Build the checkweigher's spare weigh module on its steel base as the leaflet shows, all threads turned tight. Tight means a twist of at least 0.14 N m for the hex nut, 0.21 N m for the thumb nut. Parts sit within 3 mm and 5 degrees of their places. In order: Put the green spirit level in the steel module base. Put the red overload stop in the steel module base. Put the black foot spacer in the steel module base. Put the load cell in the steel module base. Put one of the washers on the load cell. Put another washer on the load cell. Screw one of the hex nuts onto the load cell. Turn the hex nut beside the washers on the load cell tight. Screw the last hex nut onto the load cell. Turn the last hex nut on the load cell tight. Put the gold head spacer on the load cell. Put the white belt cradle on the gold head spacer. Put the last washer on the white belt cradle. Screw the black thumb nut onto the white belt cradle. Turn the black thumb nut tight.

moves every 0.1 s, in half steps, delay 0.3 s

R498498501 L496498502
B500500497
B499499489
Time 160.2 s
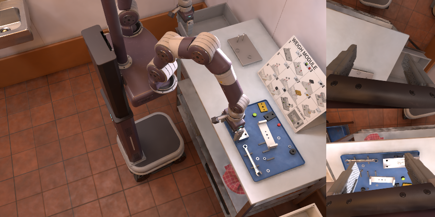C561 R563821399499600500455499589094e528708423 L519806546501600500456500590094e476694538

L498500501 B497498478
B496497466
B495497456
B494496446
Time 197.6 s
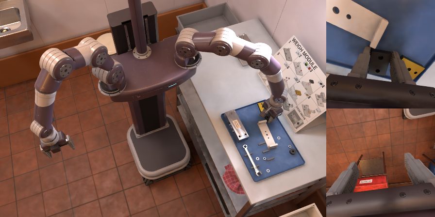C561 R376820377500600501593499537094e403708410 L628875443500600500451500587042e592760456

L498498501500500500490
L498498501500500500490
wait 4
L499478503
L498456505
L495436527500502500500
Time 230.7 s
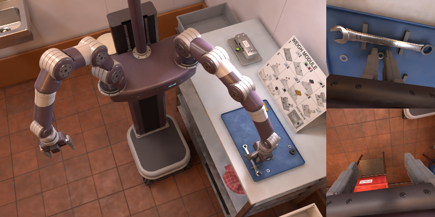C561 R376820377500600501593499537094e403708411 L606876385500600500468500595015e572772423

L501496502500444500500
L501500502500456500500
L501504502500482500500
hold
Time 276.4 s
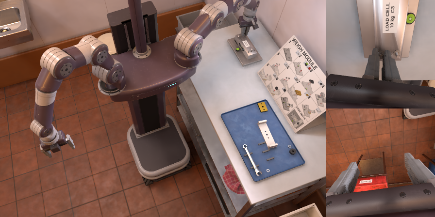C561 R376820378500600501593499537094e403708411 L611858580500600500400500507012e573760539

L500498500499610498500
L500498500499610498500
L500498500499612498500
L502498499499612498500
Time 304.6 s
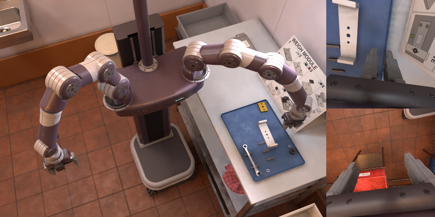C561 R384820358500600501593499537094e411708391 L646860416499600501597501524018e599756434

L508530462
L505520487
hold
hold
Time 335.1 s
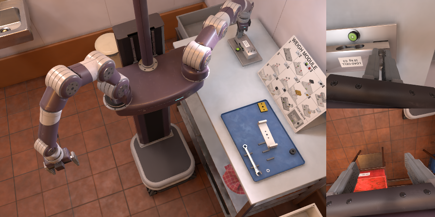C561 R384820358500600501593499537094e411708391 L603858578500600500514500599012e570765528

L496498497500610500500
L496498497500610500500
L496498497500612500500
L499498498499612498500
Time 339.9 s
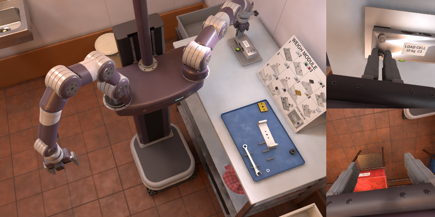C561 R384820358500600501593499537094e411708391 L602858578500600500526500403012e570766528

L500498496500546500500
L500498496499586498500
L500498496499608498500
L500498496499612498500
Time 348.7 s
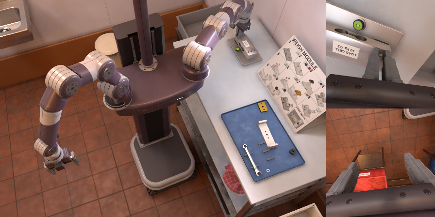C561 R384820358500600501593499537094e411708391 L603859578500600500469500595012e570766528

L498498496500610500500
L498498496500610500500
L498498496499610498500
L498498496497610499500
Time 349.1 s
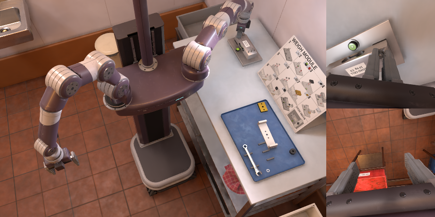C561 R384820358500600501593499537094e411708391 L603859578500600500546500589012e570766528

L498498496500602500500
L498498496500566500500
L498498496500528500500
hold
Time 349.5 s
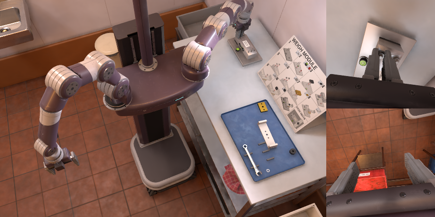C561 R384820358500600501593499537094e411708391 L603859578500600500595500532013e570766528

hold
L499498498500502500510
L499498498500502500508
L499494498
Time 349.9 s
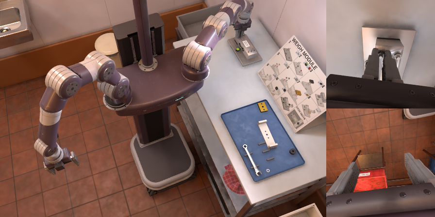C561 R384820358500600501593499537094e411708391 L603859578500600500598500521013e570766528

L499476498
L501452497500500500523
L502424490
L505410473
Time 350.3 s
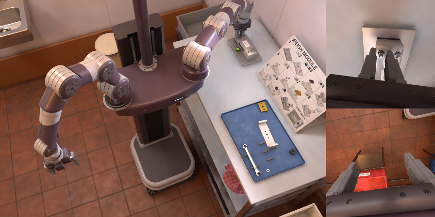C561 R384820358500600501593499537094e411708391 L602857578500600500598500520021e570764528

L510430439
L516466405
L520496387
L523508384
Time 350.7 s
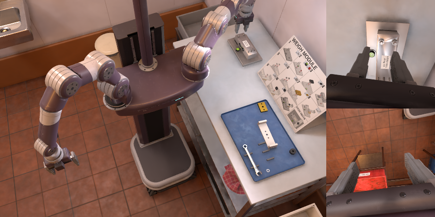C561 R384820358500600501593499537094e411708391 L604842572500600500598500520044e571747524

L522516382
L520516383
L518516384
L519516386
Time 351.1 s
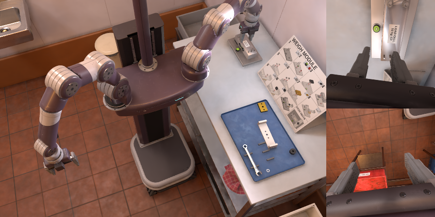C561 R384820358500600501593499537094e411708391 L608843549500600500598500520044e575736513

L521518385
L523518384
L521518385
L521518385500500500500
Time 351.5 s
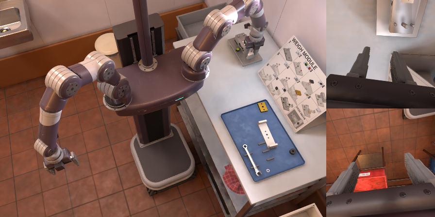C561 R384820358500600501593499537094e411708391 L612847525500600500598500520044e581733502

L522518386
L519516386
L522516386
L521518385498500501500
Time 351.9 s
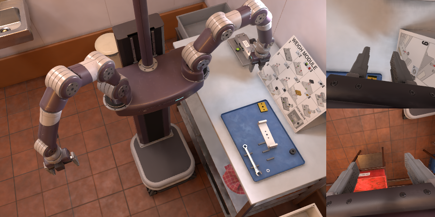C561 R384820358500600501593499537094e411708391 L617851501500600501598500520044e587733488

L522520386
L520520387
L521528394
L518536406
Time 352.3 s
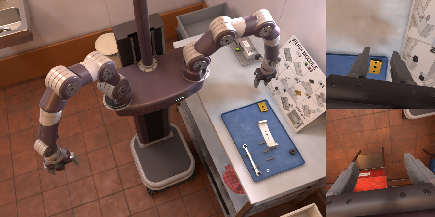C561 R384820358500600501593499537094e411708391 L621855477499600501598500520044e593735472

L511542441
L504540476
L500526496
hold
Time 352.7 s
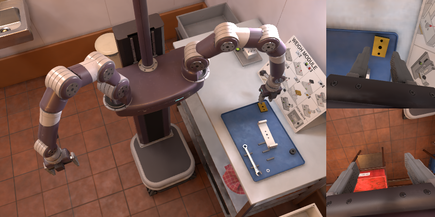C561 R384820358500600501593499537094e411708391 L625862459499600501598501520044e596742460

hold
hold
hold
hold
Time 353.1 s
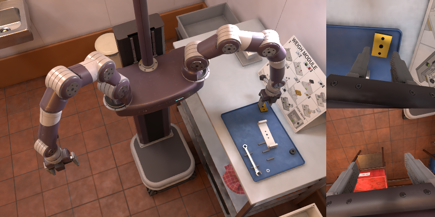C561 R384820358500600501593499537094e411708391 L625866458499600500598501520044e597745459

L499500503
L500500504
hold
hold
hold
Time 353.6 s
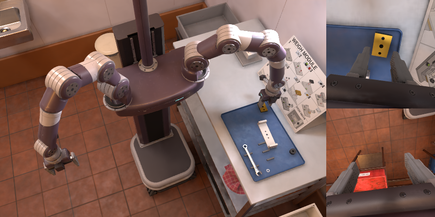C561 R384820358500600501593499537094e411708391 L625866458500600500598500520044e597745460

L498516501500502500500
L496532502
L496536502
L498530501
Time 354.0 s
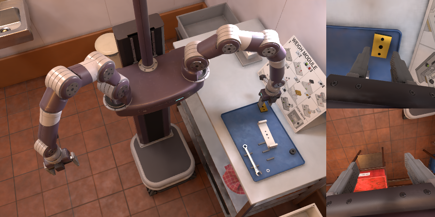C561 R384820358500600501593499537094e411708391 L625867459500600500598500520044e597746460

L500524500
L498518501
L498510501
hold
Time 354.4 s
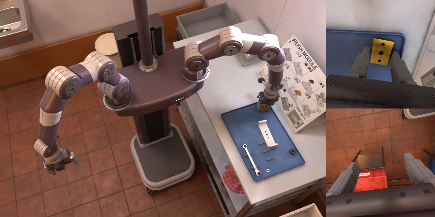C561 R384820358500600501593499537094e411708391 L625874459499600500598501519044e599752460

hold
L498498501500500500460
L498498501500500500460
L500498500500500500463
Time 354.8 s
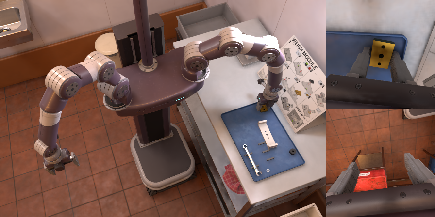C561 R384820358500600501593499537094e411708391 L625875459500600500598501519044e599754460

L500498500
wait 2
L498478501
L498458505500498500500
L499444525500488500500
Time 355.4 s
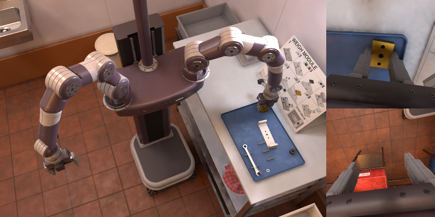C561 R384820358500600501593499537094e411708391 L625875459500600500598500519037e599754460

L496440546500476500500
L494448561500466500500
L493458568500462500500
L494466570501462502500
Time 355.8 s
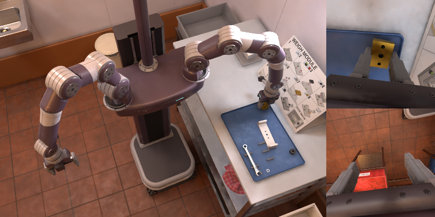C561 R384820358500600501593499537094e411708391 L624867462500600500597500525037e597744463

L494466570503462501500
L494468570503462501500
L494468570500460500500
L494466570500460500500
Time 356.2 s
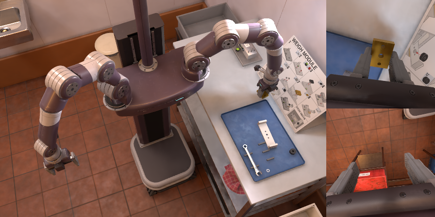C561 R384820358500600501593499537094e411708391 L624859476500600499587500550037e594738473

L494466570501462502500
L496466569503462501500
L496468569502462499500
L494466570500462500500
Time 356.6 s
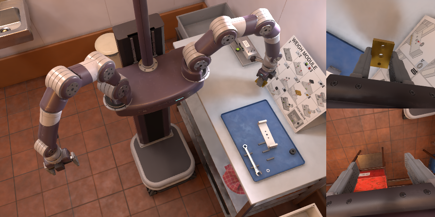C561 R384820358500600501593499537094e411708391 L622852490500600499569500572037e590733482

L494466570500462500500
L494466570503462501500
L494468570503462501500
L496466569501462502500
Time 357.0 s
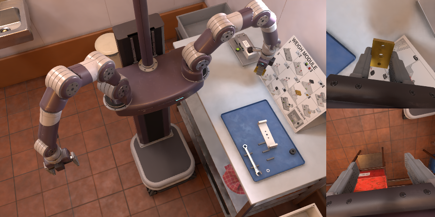C561 R384820358500600501593499537094e411708391 L621845505500600499547501588037e586730490

L495468567500462500500
L496466569502462499500
L494468570503462501500
L496466569501462502500
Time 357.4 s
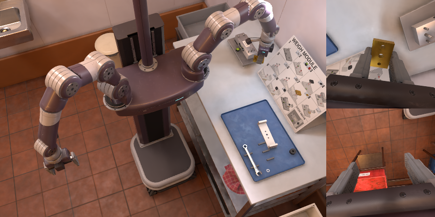C561 R384820358500600501593499537094e411708391 L620839520500600499521501598037e582728497

L495468567500462500500
L495470567500462500500
L494482565502464499500
L496516551502470499500
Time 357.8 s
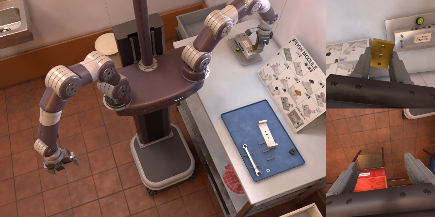C561 R384820358500600501593499537094e411708391 L619832534500600500493500600037e579728504

L497550535502480499500
L497558517501490502500
L500546504
L498526496502500499500
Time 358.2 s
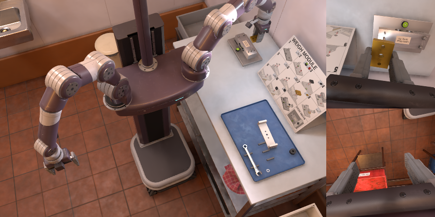C561 R384820358500600501593499537094e411708391 L618833547500600499470501595037e579735510

L497508495
hold
hold
hold
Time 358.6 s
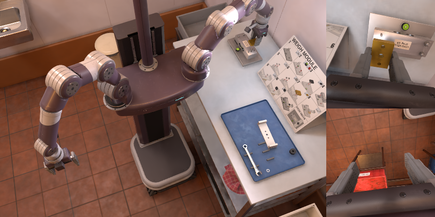C561 R384820358500600501593499537094e411708391 L618841548500600500467500594037e580740512

hold
L501496497
hold
hold
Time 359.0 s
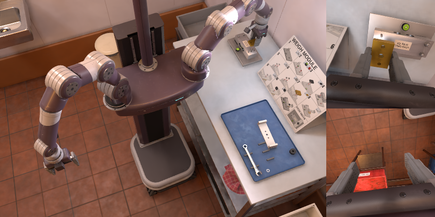C561 R384820358500600501593499537094e411708391 L618841548500600500467500594037e580740512

hold
L498516496
L498534496
L501538497
L502530499
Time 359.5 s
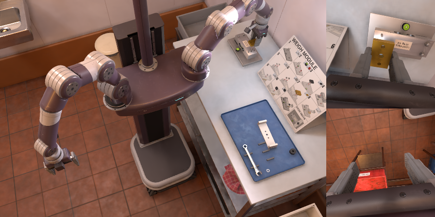C561 R384820358500600501593499537094e411708391 L619841548500600500467500594037e580740512

L499522498
L498516496
L499510498500502500500
L499508498
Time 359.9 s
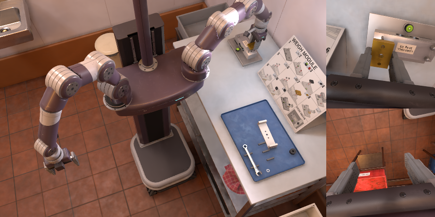C561 R384820358500600501593499537094e411708391 L619849548500600500467500594037e581746513

L499510498
L499514498
L499514498
L497512499
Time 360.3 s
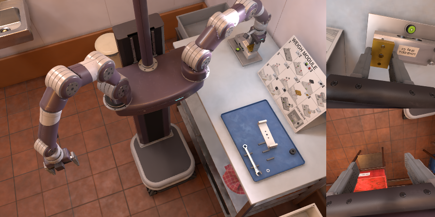C561 R384820358500600501593499537094e411708391 L619852548500600500468500595037e582748513

L497506499
hold
L499498498
hold
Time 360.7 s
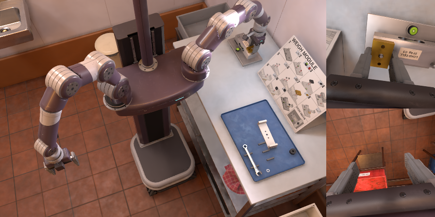C561 R384820358500600501593499537094e411708391 L619856548500600500468500595037e582751513

hold
L499504498
L499512498
L499514498
L499510498
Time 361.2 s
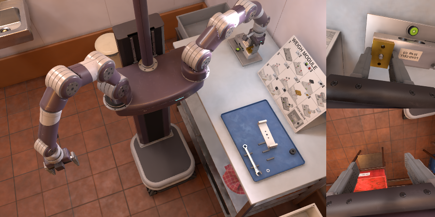C561 R384820358500600501593499537094e411708391 L619856548500600500468500595037e582751514

hold
hold
hold
hold
